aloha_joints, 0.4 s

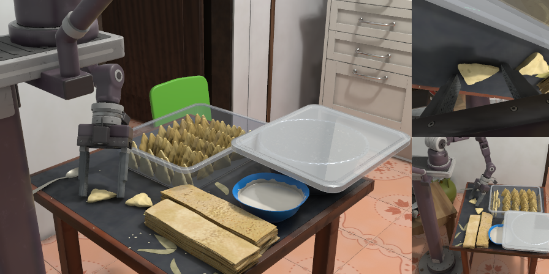R joints -61 100 -16 80 43 41 158, 257 148 17, -41 -34 -85, 63 -77 0, 71. Camera -288 -702 585, 65 64 -41, 70 -72 -1
[-1.062, 1.741, -0.280, 1.397, 0.743, 0.714, 2.751, 0.64]

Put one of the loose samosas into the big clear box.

[-1.063, 1.748, -0.279, 1.389, 0.742, 0.716, 2.755, 0.58]
